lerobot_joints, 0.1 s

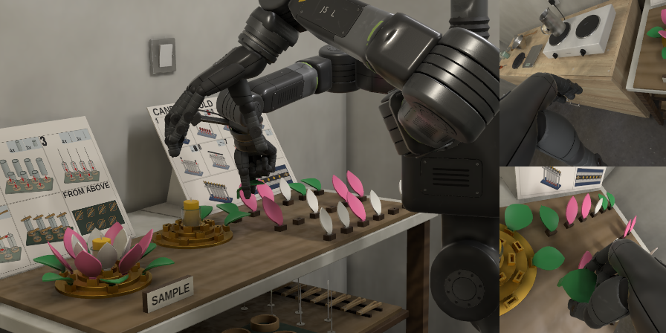R joints 97 15 -102 90 77 -113 149, 474 -107 122, -1 -2 -100, 22 -98 2, 15, tips 15 27 123, 16 68 125, 7 44 65, -10 42 58, -22 41 52. L joints 67 118 -28 137 96 -86 57, 243 425 316, 0 0 -100, -87 -50 0, 96, tips 15 12 123, 21 -106 124, 4 -106 125, -13 -107 122, -28 -104 102. Torso joints 317. Base. Camera -321 1409 504, 46 -87 -19, -89 -46 -3
{"right_j1.pos": 97.2, "right_j2.pos": 14.7, "right_j3.pos": -101.7, "right_j4.pos": 90.0, "right_j5.pos": 77.5, "right_j6.pos": -113.5, "right_j7.pos": 149.0, "right_grip.pos": 15, "right_thumb_x.pos": 15.4, "right_thumb_y.pos": 26.6, "right_thumb_z.pos": 123.5, "right_index_x.pos": 15.7, "right_index_y.pos": 68.1, "right_index_z.pos": 124.7, "right_middle_x.pos": 6.5, "right_middle_y.pos": 44.3, "right_middle_z.pos": 64.7, "right_ring_x.pos": -9.6, "right_ring_y.pos": 41.8, "right_ring_z.pos": 57.6, "right_little_x.pos": -21.8, "right_little_y.pos": 41.5, "right_little_z.pos": 52.0, "left_j1.pos": 66.7, "left_j2.pos": 118.5, "left_j3.pos": -28.4, "left_j4.pos": 137.0, "left_j5.pos": 96.3, "left_j6.pos": -86.5, "left_j7.pos": 56.7, "left_grip.pos": 100, "left_thumb_x.pos": 15.1, "left_thumb_y.pos": 12.0, "left_thumb_z.pos": 123.1, "left_index_x.pos": 21.1, "left_index_y.pos": -105.7, "left_index_z.pos": 124.2, "left_middle_x.pos": 4.0, "left_middle_y.pos": -106.2, "left_middle_z.pos": 125.3, "left_ring_x.pos": -12.5, "left_ring_y.pos": -106.9, "left_ring_z.pos": 121.5, "left_little_x.pos": -28.1, "left_little_y.pos": -104.4, "left_little_z.pos": 102.2, "t1.pos": 317.3, "forward.pos": 0.0, "left.pos": 0.0, "turn_left.pos": 0.0}

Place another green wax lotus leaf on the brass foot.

{"right_j1.pos": 99.4, "right_j2.pos": 3.8, "right_j3.pos": -107.4, "right_j4.pos": 71.5, "right_j5.pos": 89.4, "right_j6.pos": -112.5, "right_j7.pos": 156.8, "right_grip.pos": 0, "right_thumb_x.pos": 15.2, "right_thumb_y.pos": 31.1, "right_thumb_z.pos": 122.8, "right_index_x.pos": 15.4, "right_index_y.pos": 64.0, "right_index_z.pos": 124.3, "right_middle_x.pos": 6.6, "right_middle_y.pos": 44.4, "right_middle_z.pos": 64.7, "right_ring_x.pos": -9.7, "right_ring_y.pos": 41.2, "right_ring_z.pos": 58.2, "right_little_x.pos": -21.4, "right_little_y.pos": 41.0, "right_little_z.pos": 52.2, "left_j1.pos": 66.1, "left_j2.pos": 118.9, "left_j3.pos": -27.7, "left_j4.pos": 136.9, "left_j5.pos": 96.8, "left_j6.pos": -86.2, "left_j7.pos": 56.6, "left_grip.pos": 100, "left_thumb_x.pos": 15.1, "left_thumb_y.pos": 12.0, "left_thumb_z.pos": 123.1, "left_index_x.pos": 21.1, "left_index_y.pos": -105.7, "left_index_z.pos": 124.2, "left_middle_x.pos": 4.0, "left_middle_y.pos": -106.2, "left_middle_z.pos": 125.3, "left_ring_x.pos": -12.5, "left_ring_y.pos": -106.9, "left_ring_z.pos": 121.5, "left_little_x.pos": -28.1, "left_little_y.pos": -104.4, "left_little_z.pos": 102.2, "t1.pos": 315.9, "forward.pos": 0.0, "left.pos": 0.0, "turn_left.pos": 0.0}
